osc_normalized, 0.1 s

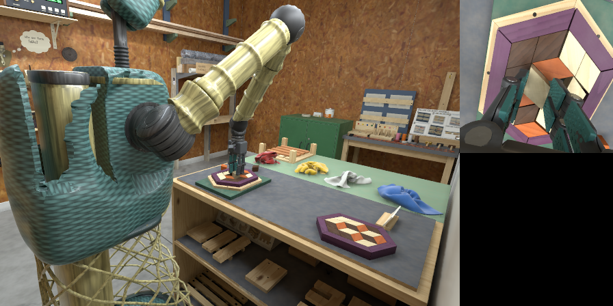R 567 -35 93, 0 -1 -100, -6 100 -1, 34. Base. Camera -304 -841 508, 69 68 -27, 71 -70 4

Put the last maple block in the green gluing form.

[0.001, -0.001, -0.032, 0.000, 0.000, 0.000, 0.50, 0.000, 0.000, 0.000]
